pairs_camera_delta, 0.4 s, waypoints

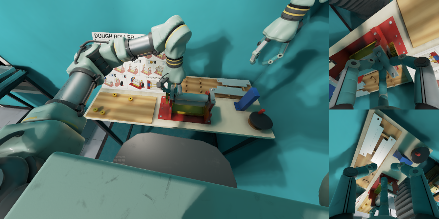R 417 -221 488, 0 56 83, -12 82 -56, 36, tips 0 -26 147, 23 13 146, -23 13 147. L 43 -80 515, 5 57 82, -99 -6 11, 12, tips 0 22 133, 6 -8 130, -7 -8 130. Base. Camera 510, 0 -56 -83

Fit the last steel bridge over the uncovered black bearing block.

R: position x=+0 y=+0 z=+0 grip=+1 thumb thumb_x=+0 thumb_y=+0 thumb_z=+0 index index_x=+0 index_y=+0 index_z=+0 middle middle_x=+0 middle_y=+0 middle_z=+0 | L: position x=+0 y=+2 z=+2 grip=-12 thumb thumb_x=+0 thumb_y=-6 thumb_z=-3 index index_x=-3 index_y=+5 index_z=-3 middle middle_x=+3 middle_y=+4 middle_z=-3 | base forward=+0 left=+0 turn_left=+0.0
